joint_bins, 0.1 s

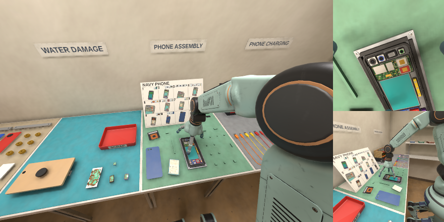R joints 1 10 111 4 45 137, 424 4 43, 5 5 -100, -78 -62 -7, 142, tips 0 -82 147, 71 41 147, -71 41 147. Torso joints 169. Base. Camera 64 196 576, 76 -12 -64, -16 -99 0

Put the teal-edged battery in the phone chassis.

126 127 130 127 128 121 223 128 133 128 124 126 128 132 126 128 128 128 128 128
